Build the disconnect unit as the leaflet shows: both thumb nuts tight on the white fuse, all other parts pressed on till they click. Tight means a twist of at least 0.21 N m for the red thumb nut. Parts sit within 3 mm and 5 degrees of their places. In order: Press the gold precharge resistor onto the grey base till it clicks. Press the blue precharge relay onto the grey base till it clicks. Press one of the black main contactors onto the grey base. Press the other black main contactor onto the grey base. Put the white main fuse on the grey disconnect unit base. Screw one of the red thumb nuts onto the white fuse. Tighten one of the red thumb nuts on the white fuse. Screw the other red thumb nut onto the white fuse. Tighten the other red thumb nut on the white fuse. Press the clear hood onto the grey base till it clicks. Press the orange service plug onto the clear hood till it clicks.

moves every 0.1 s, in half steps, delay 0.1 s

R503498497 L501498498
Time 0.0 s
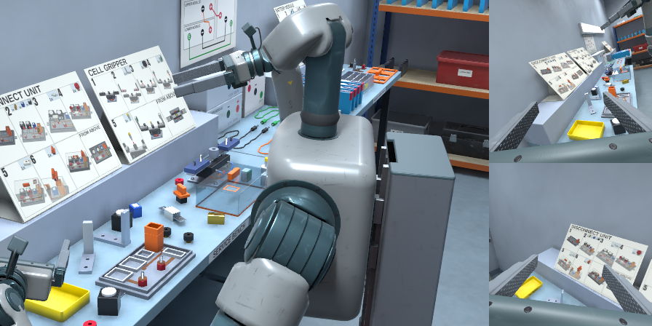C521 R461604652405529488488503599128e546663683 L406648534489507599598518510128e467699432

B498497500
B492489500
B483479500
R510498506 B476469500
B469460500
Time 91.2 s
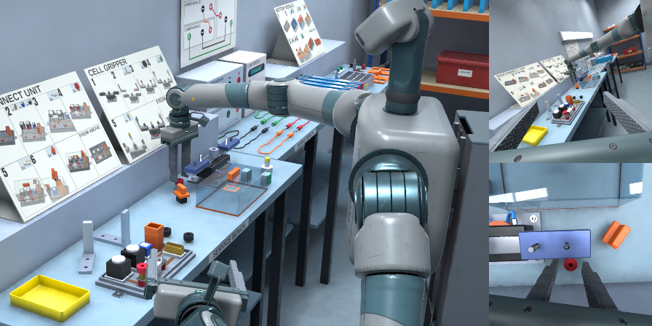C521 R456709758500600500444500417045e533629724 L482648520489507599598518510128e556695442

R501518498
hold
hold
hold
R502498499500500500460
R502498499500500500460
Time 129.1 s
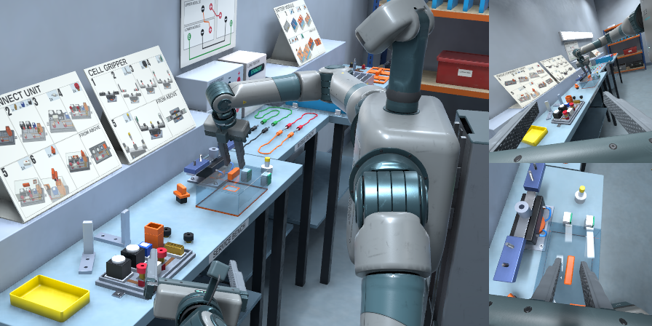C521 R500689744518590541591500459037e570620737 L482648520489507599598518510128e556695442

hold
hold
hold
R501514496500500500497
R501530496
R501538496
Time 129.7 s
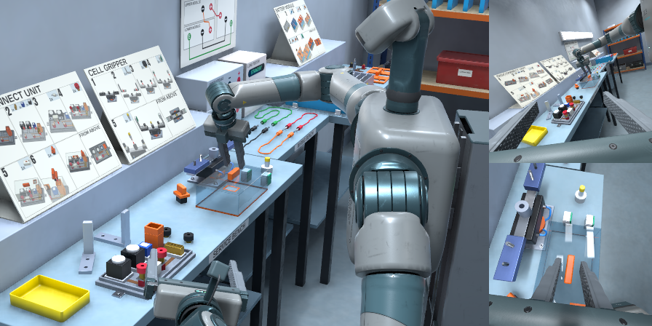C521 R500690744518590541591500459034e569621736 L482648519489507599598518510128e556695442

R501534498
R501522498
hold
hold
hold
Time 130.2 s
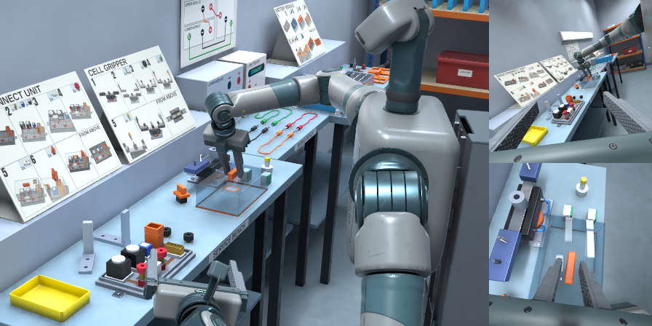C521 R499696744518590541591500459034e569622736 L482648520489507599598518510128e556695442

R502498499500500500466
hold
hold
hold
R502492499
R502462499e498486501
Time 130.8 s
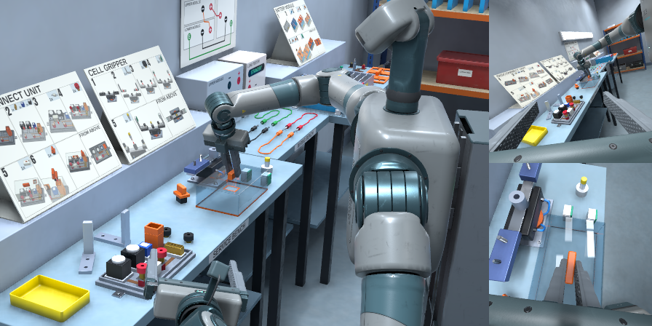C521 R499696744518590541591500459016e569622736 L482648519489507599598518510128e556695442

R501426498e501474502
R499390496e501470502
R497376490
R493388483500490500500
R489414474500480500500
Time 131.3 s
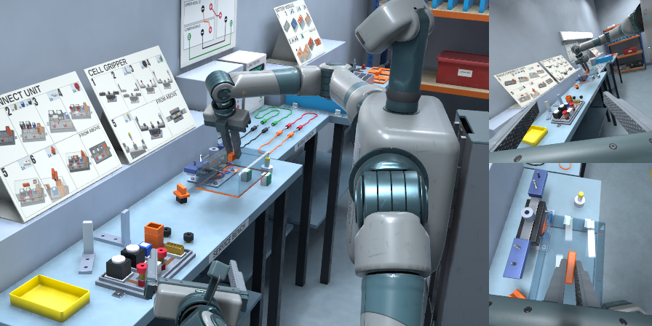C521 R499676743517590540592500461016e569617737 L482648520489507599598518510128e556695442

R482440464500468500500
R477456454502460499500
R474468449502456499500
R471478446500454500500
R470488442500452500500
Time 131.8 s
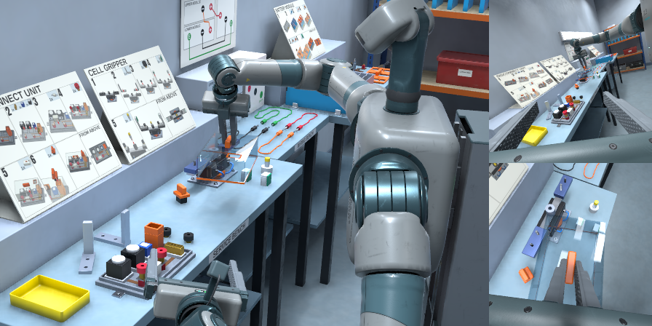C521 R494667733505589544599500489016e568615737 L482648520489507599598518510128e556695442

R469494440500452500500
R471496438500452500500
R471496438500454500500
R471496438500454500500
R471496439500454500500
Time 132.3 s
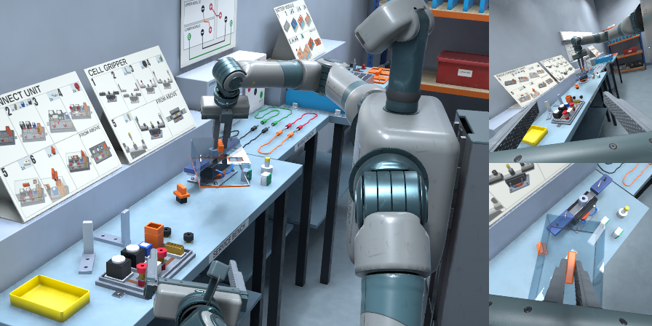C521 R487666720489589543597500525016e565615736 L482648520489507599598518510128e556695442

R469496438498452501500
R471496438498452501500e485492498
R471496438500452500500
R471496438501452502500
R471496438501452502500
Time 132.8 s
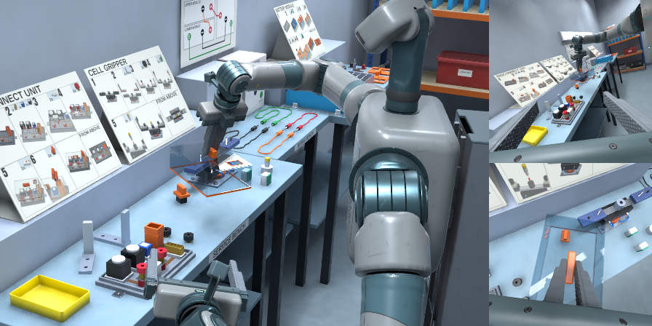C521 R479666707474590536582500558016e562615736 L482648519489507599598518510128e556695442

R472496435500454500500
R472496435500454500500
R472496435500452500500
R472496435498452501500
R474496437500452500500
